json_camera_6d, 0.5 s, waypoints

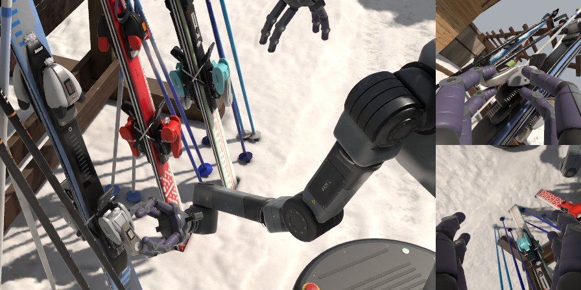R 212 -299 1753, -7 76 64, -88 25 -40, 151, tips 22 -87 176, 22 87 176, -22 87 176, -22 -87 176. L -195 206 1544, -58 -1 -81, -27 -94 20, 45, tips 22 32 176, 22 -32 176, -22 -32 176, -22 32 176. Camera 1630, 8 -76 -64
{"right": {"position": [0.212, -0.299, 1.753], "rotation": [0.468, 0.594, -0.654, -0.881, 0.251, -0.402], "gripper": 0.151, "thumb": [0.022, -0.087, 0.176], "index": [0.022, 0.087, 0.176], "middle": [-0.022, 0.087, 0.176], "ring": [-0.022, -0.087, 0.176]}, "left": {"position": [-0.195, 0.206, 1.544], "rotation": [0.768, -0.335, -0.545, -0.270, -0.942, 0.199], "gripper": 0.045, "thumb": [0.022, 0.032, 0.176], "index": [0.022, -0.032, 0.176], "middle": [-0.022, -0.032, 0.176], "ring": [-0.022, 0.032, 0.176]}}

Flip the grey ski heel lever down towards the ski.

{"right": {"position": [0.212, -0.298, 1.752], "rotation": [0.468, 0.594, -0.654, -0.881, 0.251, -0.401], "gripper": 0.151, "thumb": [0.022, -0.087, 0.176], "index": [0.022, 0.087, 0.176], "middle": [-0.022, 0.087, 0.176], "ring": [-0.022, -0.087, 0.176]}, "left": {"position": [-0.199, 0.211, 1.539], "rotation": [0.768, -0.344, -0.541, -0.282, -0.939, 0.197], "gripper": 0.045, "thumb": [0.022, 0.033, 0.175], "index": [0.022, -0.032, 0.175], "middle": [-0.022, -0.030, 0.176], "ring": [-0.022, 0.032, 0.175]}}
